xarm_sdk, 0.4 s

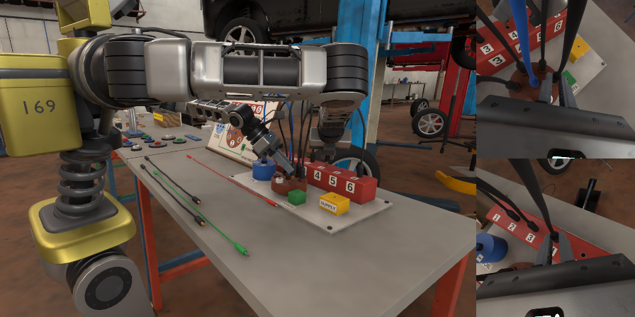R 642 -203 115, 61 37 -70, 52 -85 1, 14. L 490 -170 101, 37 -60 -71, -85 -52 0, 14. Base. Camera -126 -638 355, 64 72 -28, 75 -67 -1
right.set_servo_cartesian([642.1, -202.9, 114.6, 179.6, -45.5, 31.8])
right.set_gripper_position(105)
left.set_servo_cartesian([490.5, -169.8, 100.5, -179.9, -44.9, -58.8])
left.set_gripper_position(105)
base.move(0.0, 0.0, 0.0)

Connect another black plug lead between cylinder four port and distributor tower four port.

right.set_servo_cartesian([641.9, -202.4, 102.8, 179.7, -45.3, 31.5])
right.set_gripper_position(3)
left.set_servo_cartesian([489.9, -169.4, 88.3, -179.9, -44.9, -58.8])
left.set_gripper_position(0)
